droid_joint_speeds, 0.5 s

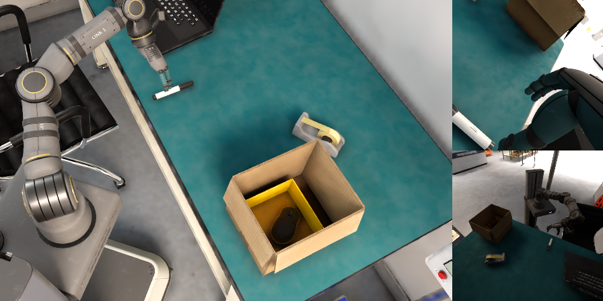R joints -37 77 -92 66 42 100 98, 517 -87 124, 7 -3 -100, -67 -74 -2, 67, tips 13 0 104, 18 79 105, 3 79 105. Torso joints 583. Camera -251 -437 1238, 47 8 -88, 30 -95 7

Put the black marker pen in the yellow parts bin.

[0.06, 0.04, 0.05, -0.20, 0.04, 0.07, 0.17, 0.16, 0.000, 0.000, 0.000, 0.000, 0.000, 0.000, 0.000, 0.000, 0.000, 0.000]
